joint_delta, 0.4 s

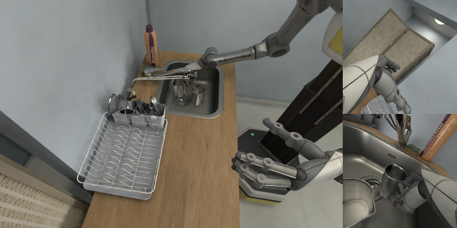R joints -20 13 30 83 31 -31 3, 274 -630 53, 17 8 -98, 72 -69 7, 10, tips 15 32 134, 16 69 135, 7 47 80, -11 43 71. L joints 35 32 -20 109 -135 34 -92, 653 0 654, 22 -97 -8, -97 -21 -9, 104, tips 9 10 133, 25 -112 135, 7 -113 135, -11 -113 131. Torso joints 895. Camera 890 48 994, -33 -46 -82, -81 58 0

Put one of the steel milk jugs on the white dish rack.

R457556434478700606435500t501500500i500500500m500500500r500501500
